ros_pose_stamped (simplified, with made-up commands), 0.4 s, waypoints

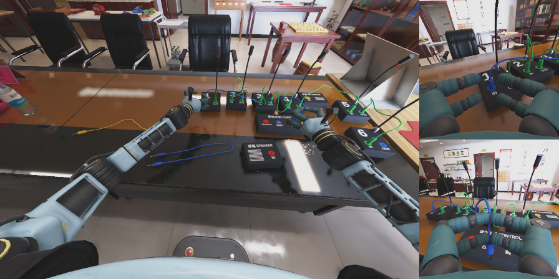R 592 -309 164, 98 22 -3, 22 -98 0, 0, tips 19 -5 109, 19 7 108, -19 8 109, -19 -7 109. L 741 92 112, 94 -31 -13, -33 -94 -11, 23, tips 19 20 109, 19 -20 109, -19 -20 109, -19 20 109. Base. Head 4 50. Camera 130 4 509, 64 5 -77, 7 -100 0
right_pose: {position: {x: 0.5918, y: -0.3087, z: 0.1639}, orientation: {x: -0.713, y: -0.078, z: -0.692, w: 0.078}}
right_gripper: {position: 0.0000}
right_thumb: {thumb_x: 0.0186, thumb_y: -0.0052, thumb_z: 0.1095}
right_index: {index_x: 0.0186, index_y: 0.0072, index_z: 0.1076}
right_middle: {middle_x: -0.0186, middle_y: 0.0078, middle_z: 0.1090}
right_ring: {ring_x: -0.0186, ring_y: -0.0075, ring_z: 0.1090}
left_pose: {position: {x: 0.7413, y: 0.0923, z: 0.1119}, orientation: {x: 0.733, y: -0.161, z: 0.657, w: 0.069}}
left_gripper: {position: 0.0234}
left_thumb: {thumb_x: 0.0186, thumb_y: 0.0198, thumb_z: 0.1087}
left_index: {index_x: 0.0186, index_y: -0.0198, index_z: 0.1090}
left_middle: {middle_x: -0.0186, middle_y: -0.0200, middle_z: 0.1093}
left_ring: {ring_x: -0.0186, ring_y: 0.0200, ring_z: 0.1089}
base: {forward: 0.0000, left: 0.0000, turn_left: 0.000}
head: {pan: 0.070, tilt: 0.873}

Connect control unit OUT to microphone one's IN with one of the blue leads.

right_pose: {position: {x: 0.6480, y: -0.2979, z: 0.1489}, orientation: {x: -0.717, y: -0.081, z: -0.688, w: 0.081}}
right_thumb: {thumb_x: 0.0186, thumb_y: 0.0028, thumb_z: 0.1024}
right_index: {index_x: 0.0186, index_y: -0.0030, index_z: 0.1005}
right_middle: {middle_x: -0.0186, middle_y: -0.0045, middle_z: 0.1000}
right_ring: {ring_x: -0.0186, ring_y: 0.0046, ring_z: 0.1000}
left_pose: {position: {x: 0.6105, y: 0.1373, z: 0.1291}, orientation: {x: 0.732, y: -0.165, z: 0.657, w: 0.071}}
left_gripper: {position: 0.0230}
left_thumb: {thumb_x: 0.0186, thumb_y: 0.0193, thumb_z: 0.1084}
left_index: {index_x: 0.0186, index_y: -0.0198, index_z: 0.1089}
left_middle: {middle_x: -0.0186, middle_y: -0.0198, middle_z: 0.1093}
head: {pan: 0.073, tilt: 0.873}
